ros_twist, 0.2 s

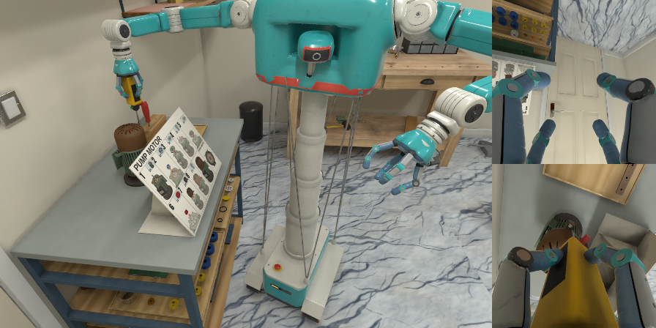R 358 -589 1156, 1 0 -100, 6 100 0, 35, tips 0 -25 122, 24 0 121, 0 24 121, -25 0 122. L 434 300 1118, 50 -50 -71, 15 86 -49, 70, tips 0 42 123, 42 0 123, 0 -41 123, -42 0 123. Base. Camera 1047 297 1528, -71 -42 -56, -49 87 -3

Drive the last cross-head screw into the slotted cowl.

right_twist: {linear: {x: 0.010, y: -0.024, z: -0.027}, angular: {x: 0.01, y: 0.00, z: -0.01}}
right_gripper: {position: 0.021}
right_thumb: {thumb_x: 0.000, thumb_y: 0.000, thumb_z: 0.000}
right_index: {index_x: 0.000, index_y: 0.000, index_z: 0.000}
right_middle: {middle_x: 0.000, middle_y: 0.000, middle_z: 0.000}
right_ring: {ring_x: 0.000, ring_y: 0.000, ring_z: 0.000}
left_twist: {linear: {x: 0.000, y: 0.000, z: 0.000}, angular: {x: 0.00, y: 0.00, z: 0.00}}
left_gripper: {position: 0.070}
left_thumb: {thumb_x: 0.000, thumb_y: 0.000, thumb_z: 0.000}
left_index: {index_x: 0.000, index_y: 0.000, index_z: 0.000}
left_middle: {middle_x: 0.000, middle_y: 0.000, middle_z: 0.000}
left_ring: {ring_x: 0.000, ring_y: 0.000, ring_z: 0.000}
cmd_vel: {linear: {x: 0.000, y: 0.000}, angular: {z: 0.00}}
